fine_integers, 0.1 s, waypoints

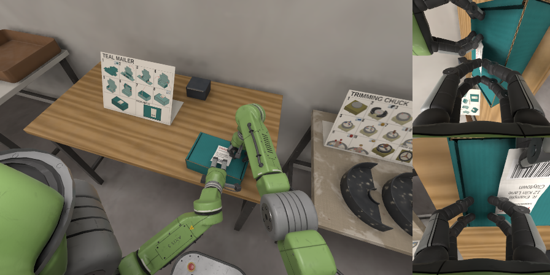R 565 22 874, 5 -1 -100, 7 100 0, 24, tips 18 -20 147, 18 20 147, -18 20 147, -18 -20 146. L 482 93 897, 88 9 -47, -47 -1 -88, 0, tips 18 6 146, 18 -5 146, -18 -6 146, -18 5 146. Base. Camera 103 25 1584, 57 19 -80, 31 -95 0
56451,2208,87372,1152,30892,-56,2380,1802,-2016,14668,1842,1965,14668,-1842,1952,14678,-1842,-2005,14645,48231,9301,89650,-15838,14938,-8600,0,1842,626,14590,1842,-475,14632,-1842,-622,14564,-1842,502,14559,0,0,0

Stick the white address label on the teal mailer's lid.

56415,2160,87295,1156,30894,-76,2517,1827,-2116,14762,1842,2139,14759,-1842,1979,14686,-1842,-1953,14679,48695,9311,90394,-15833,14938,-8598,0,1842,-555,13976,1842,1305,13649,-1842,1101,13691,-1842,-1184,13670,0,3,-2
